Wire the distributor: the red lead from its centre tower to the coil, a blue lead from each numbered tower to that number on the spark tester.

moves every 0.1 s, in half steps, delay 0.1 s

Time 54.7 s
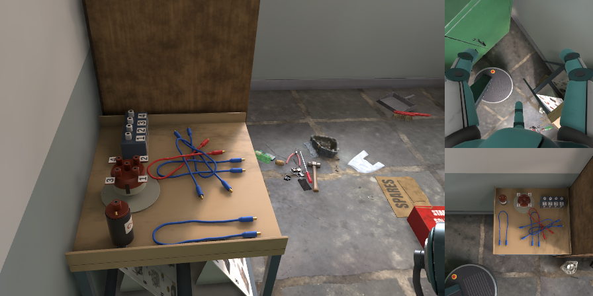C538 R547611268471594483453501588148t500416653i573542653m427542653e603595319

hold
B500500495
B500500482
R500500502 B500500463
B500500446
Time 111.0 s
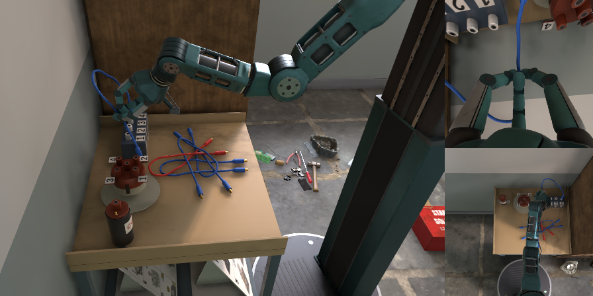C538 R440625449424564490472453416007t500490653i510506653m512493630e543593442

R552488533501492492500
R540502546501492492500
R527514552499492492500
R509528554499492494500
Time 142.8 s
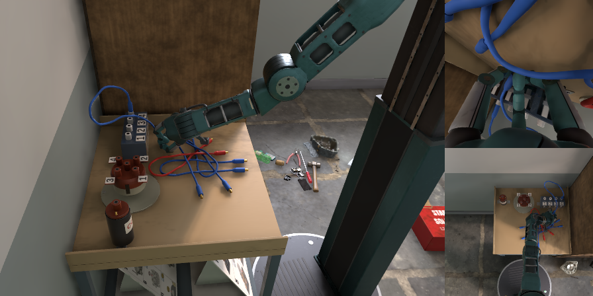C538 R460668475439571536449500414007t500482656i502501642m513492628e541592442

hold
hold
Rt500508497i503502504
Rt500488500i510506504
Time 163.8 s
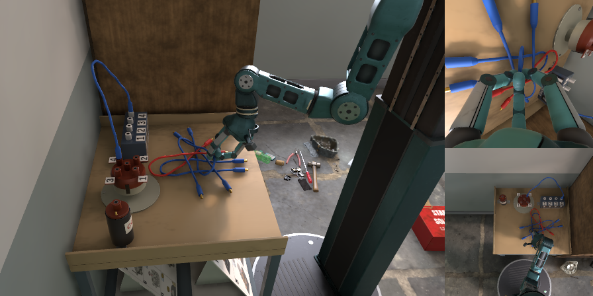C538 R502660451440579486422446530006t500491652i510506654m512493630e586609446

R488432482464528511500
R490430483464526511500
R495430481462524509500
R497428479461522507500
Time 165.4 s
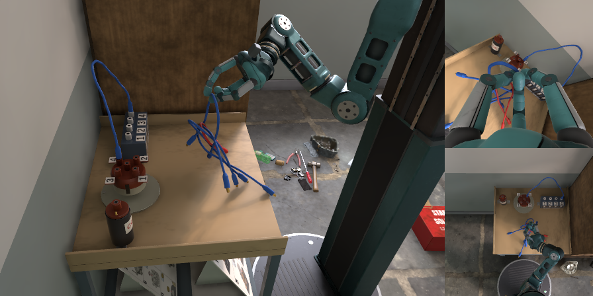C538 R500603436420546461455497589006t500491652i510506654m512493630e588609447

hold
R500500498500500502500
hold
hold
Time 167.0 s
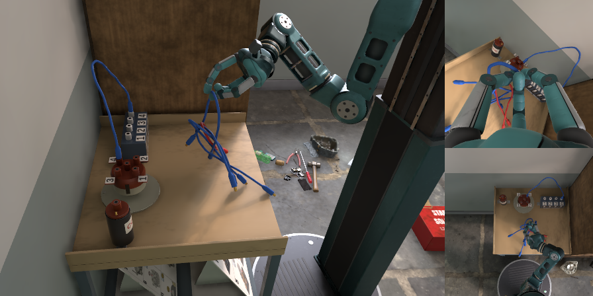C538 R500602436420545461455499590006t500491652i510506654m512493630e588609447

hold
hold
hold
hold
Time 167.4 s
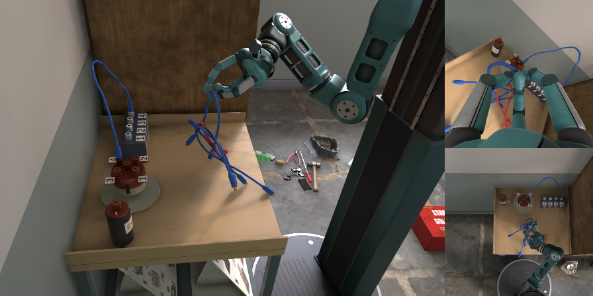C538 R500602436420545461455499590006t500491652i510506654m512493630e588609447

hold
R497502508500502500500
R494506515500506500500
R490510531500512500500
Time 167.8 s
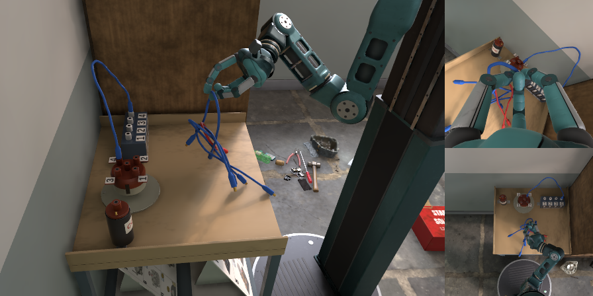C538 R500602436419545461456499590006t500491652i510506654m512493630e588609447

R486516543500516498500
R483520554502520498500
R479522562502522500500
R477524565502524500500
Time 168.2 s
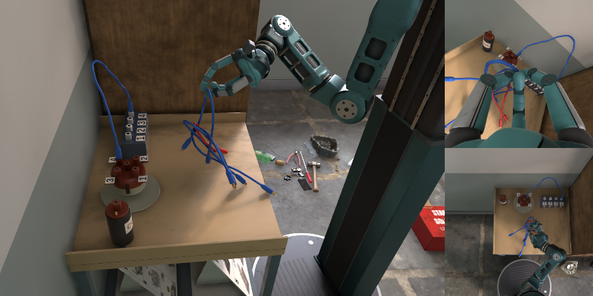C538 R497605444416545469465499594006t500491652i510506654m512493630e588609447

R477524565502524500500
R477524565502526500500
R479524566502526500500
R479524566502524500500
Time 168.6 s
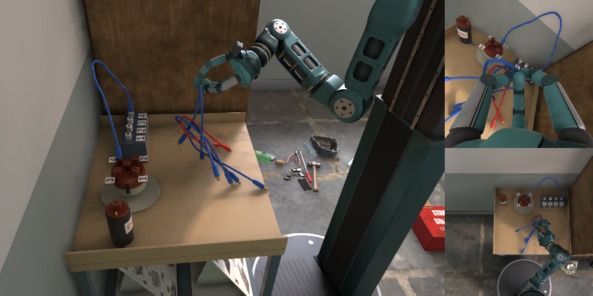C538 R492610458412545484481498598006t500491652i510506654m512493630e588609448

R477524564502524500500
R476522559502522498500
R477520549502520498500
R476510527500512500500
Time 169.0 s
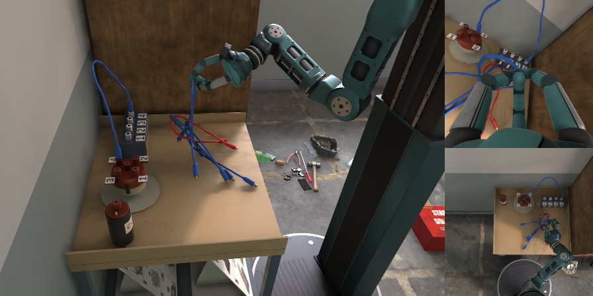C538 R488615472411546499498497600006t500491652i510506654m512493630e587609450

R475500503
R473488476500494500500
R472480456500486500500
R471476446500482500500
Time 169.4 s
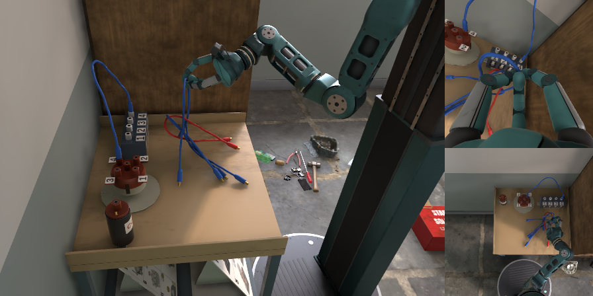C538 R482615474411546503501497600006t500491652i510506654m512493630e584609451

R471474444500480500500
R473472444498480502500
R477470444498480502500
R487466446498480500500
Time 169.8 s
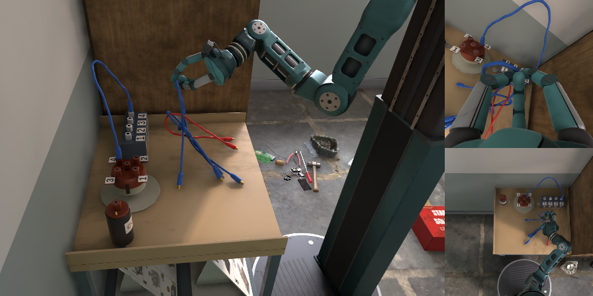C538 R476610462411545491488497599006t500491652i510506654m512493630e578608453

R497460449498478500500
R506454454498478500500
R514450457498480500500
R518446460498480500500
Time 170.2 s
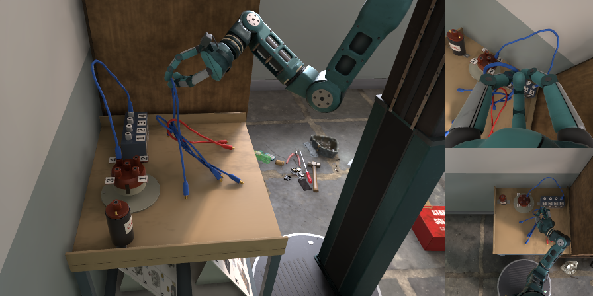C538 R475603451414545478474498597006t500491652i510506654m512493630e573606455

R518446460498480502500
R517452462500480502500
R514460468500484500500
R509470477498488500500
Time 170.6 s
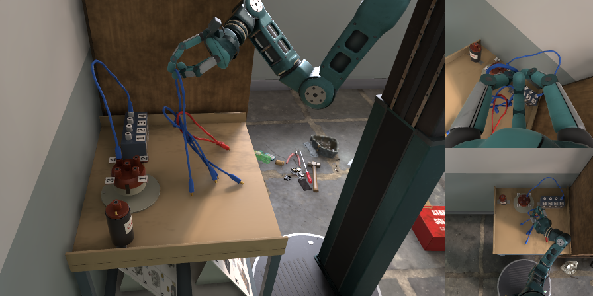C538 R479592443417545466461498592006t500491652i510506654m512493630e568605456

R506480485498492500500
hold
hold
hold
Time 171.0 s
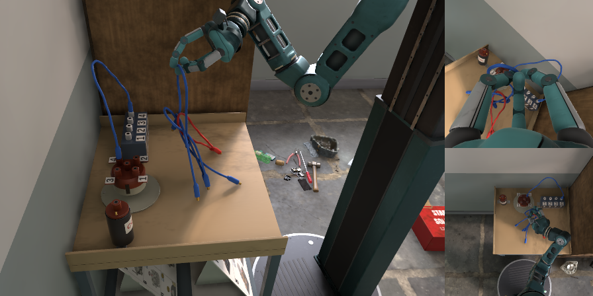C538 R480588439420545461456499590006t500491652i510506654m512493630e565604457

R500498500
hold
hold
hold
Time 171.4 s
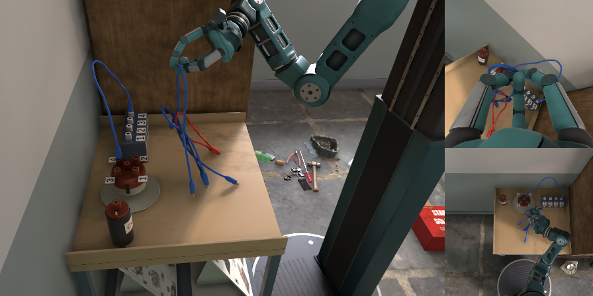C538 R480588439420545461456499590006t500491652i510506654m512493630e565604457

hold
hold
hold
hold
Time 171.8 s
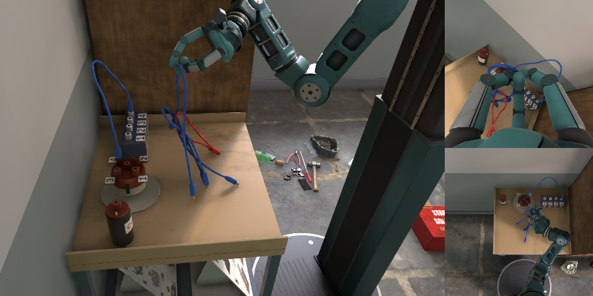C538 R480588439420545461456499590006t500491652i510506654m512493630e565604457

hold
hold
hold
hold
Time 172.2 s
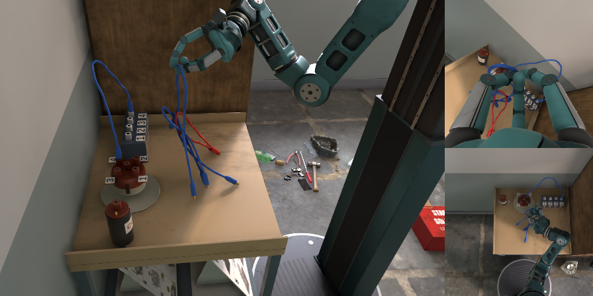C538 R480588439420545461456499590006t500491652i510506654m512493630e565604457

hold
hold
hold
hold
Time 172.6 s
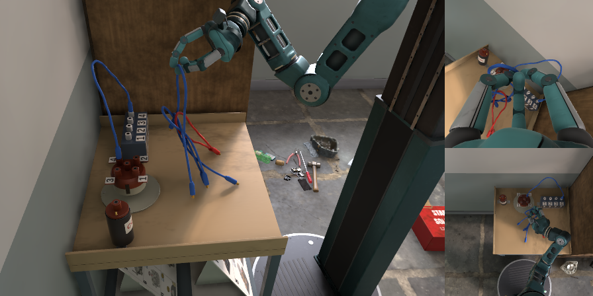C538 R480588439420545461456499590006t500491652i510506654m512493630e565604457

hold
hold
R499506504502500500500
R501514508
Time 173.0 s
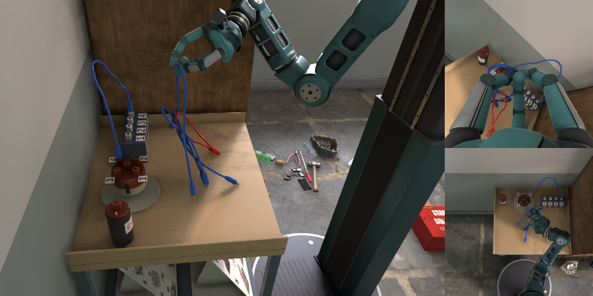C538 R480588439420545461456499590006t500491652i510506654m512493630e565604457

R500528514504500499500
R501540520508500497500
R500554528512500498500
R499564534512500498500
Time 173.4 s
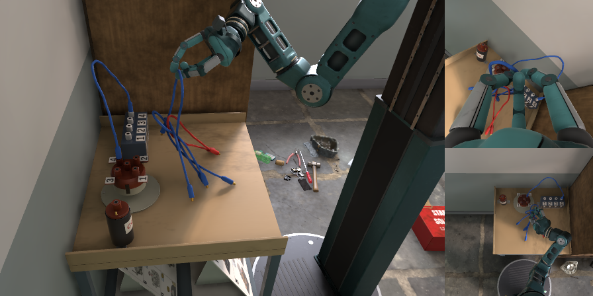C538 R480593442420547462455496589006t500491652i510506654m512493630e567604457

R499570536512500498500
R499570536515500496500
R501570538515500496500
R501570536515502496500
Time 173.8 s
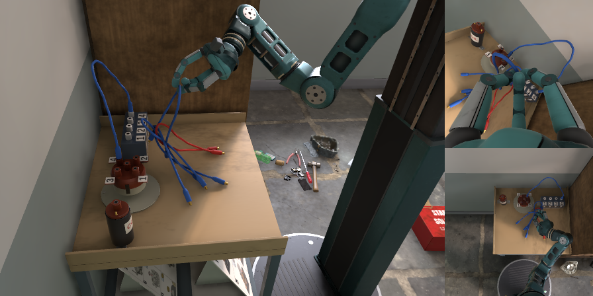C538 R480607449421551466455489589006t500491652i510506654m512493630e570605457

R504566533515500496500
R507560525515500496500
R515550510513498496500
R525540491511498495500
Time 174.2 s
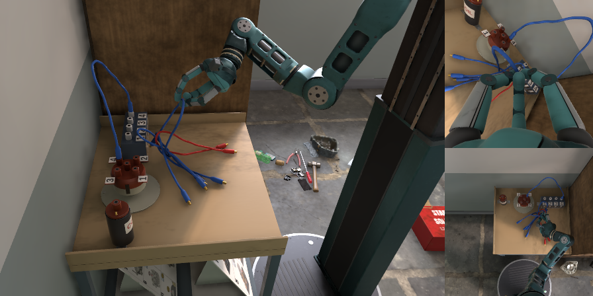C538 R481621456422556472455481587006t500491652i510506653m512493630e572606457

R536524471509496495500
R547512454507494495500
R552506445505492493500
R554504441505490493500
